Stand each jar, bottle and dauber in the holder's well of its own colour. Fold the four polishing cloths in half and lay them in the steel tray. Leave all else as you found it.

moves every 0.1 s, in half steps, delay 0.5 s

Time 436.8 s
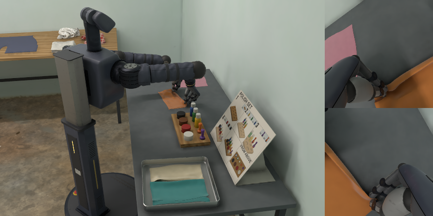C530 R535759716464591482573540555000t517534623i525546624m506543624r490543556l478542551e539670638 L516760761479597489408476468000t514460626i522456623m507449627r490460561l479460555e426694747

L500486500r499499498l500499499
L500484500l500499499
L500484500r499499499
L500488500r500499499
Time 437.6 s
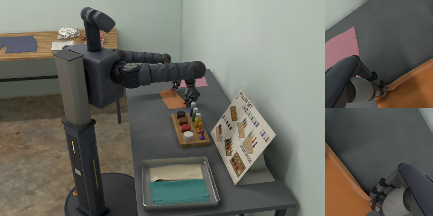C530 R535760716464591482573540555000t517534623i525546624m506543624r490543556l478542551e539669638 L516756761479597489408476468000t513460626i522455624m507449627r490458556l478458551e426692748

hold
hold
hold
L504504501502500497500
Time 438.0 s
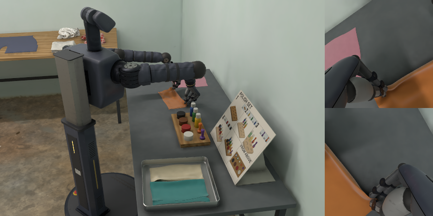C530 R535760716464591482573540555000t517534623i525546624m506543624r490543556l478542551e539669638 L516755761479597489408476468000t513460626i522455624m507449627r490457556l478458551e426691749

L508508503502500494500
L508510503503500492500
L508508503503500492500
hold
L502502501501500498500
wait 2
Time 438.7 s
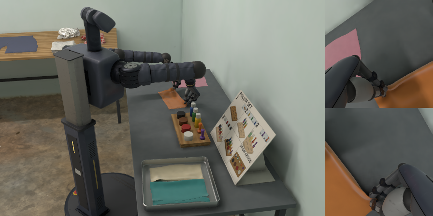C530 R535760716464591482573540555000t517534623i525546624m506543624r490543556l478542551e539669638 L518756762481598490408479468000t513460626i522455624m507449627r490457556l478458551e425692749

hold
Lt504472489i500502499m498514492
Lt503480493i500499499m499509494r500501502l500501501
Lt502496497i501493501m499498497r500501504l501502506
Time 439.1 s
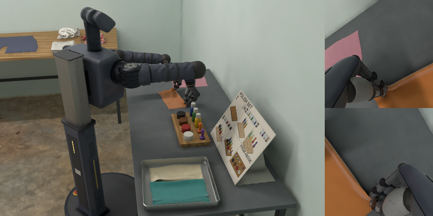C530 R535760716464591482573540555000t517534623i525546624m506543624r490543556l478542551e539669638 L519757762484598492407482467000t513460626i522455624m507449627r490457556l478458551e425693749

Lt501507498i502485502m499491498r500503507l501502505
Lt501509498i502485502m499491498r500502507l501501507
Lt501510499i502485500m500492499r500501505
Lt500505500i500494499m500497500r500500502l500500502
Lt500501501r500500502l500500501
Li499501500m500501501r500500501
Lt500499500i500501500
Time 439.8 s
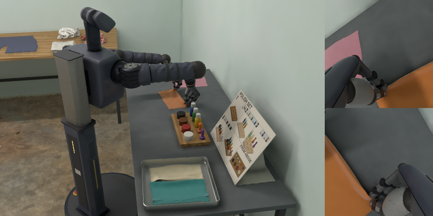C530 R535760716464591482573540555000t517534623i525546624m506543624r490543556l478542551e539669638 L519757762484598492407482467002t515462624i523447626m506443625r490459562l479461556e425693749

hold
hold
L498500499500500503500t500508500i500492500m500492500
L497500498501500506500t500514500i500486500m500486500
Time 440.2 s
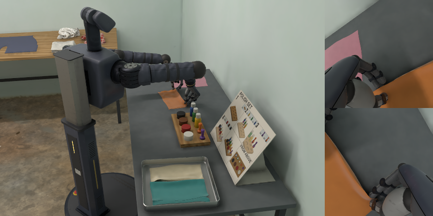C530 R535760716464591482573540555000t517534623i524546624m506543624r490543556l478542551e539669638 L519757762484598492407482467016t515469624i524438625m506438625r490460566l479461559e425693749

L497500498498500509500
L496500499499500512500
L497498498498502509500
L498498499501502506500
hold
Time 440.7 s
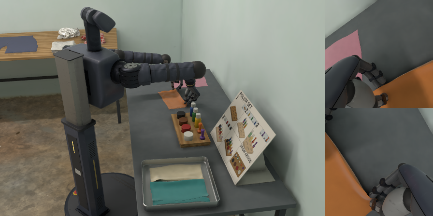C530 R535760716464591482573540555000t517534623i524546624m506543624r490543556l478542551e539669638 L518757762482598492407481467028t515475624i524431625m506431626r490460566l479461560e426692748

hold
hold
hold
hold
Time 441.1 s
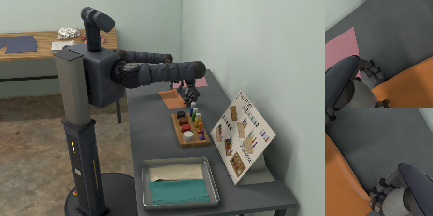C530 R535760716464591482573540555000t517534623i525546624m506543624r490543556l478542551e539669638 L517757762476597492409475468042t515482624i524425625m506425626r490460566l479461560e429691745

L498502499499500502500
L498504499500500503500
L498508499500500503500
L498510499500500503500
L498510499500500503500
L496510499
L492506497
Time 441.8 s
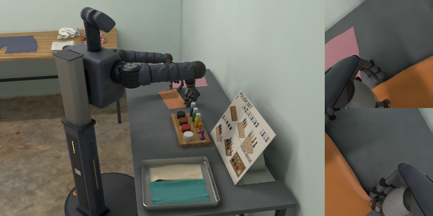C530 R535760716464591482573540555000t517534623i524546624m506543624r490543556l478542551e539669638 L517757762475596492409474468042t515482624i524425625m506425626r490460566l479461560e430691745

L490502497
L488500496
L488500496
L488500496
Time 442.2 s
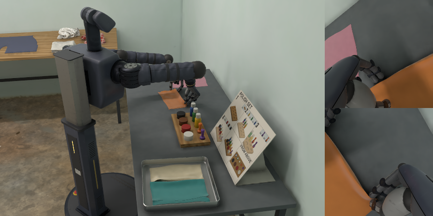C530 R535760716464591482573540555000t517534623i524546624m506543624r490543556l478542551e539669638 L517759762473596492409472468042t515482624i524425625m506425626r490460566l479461560e431692743

L488500496
L488500496
L490500497
L494500498
